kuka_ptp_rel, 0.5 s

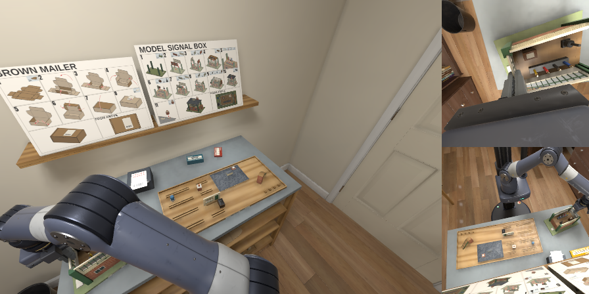R joints -49 55 56 0 69 39, 441 442 134, 0 0 -100, 18 -98 0, 3. Torso joints 516. Base. Camera 16 112 755, 68 -39 -62, -50 -87 0

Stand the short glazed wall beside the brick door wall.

PTP_REL {A1 0.03, A2 0.34, A3 0.32, A4 0.02, A5 -0.57, A6 -0.04}
GRIP(12.9)
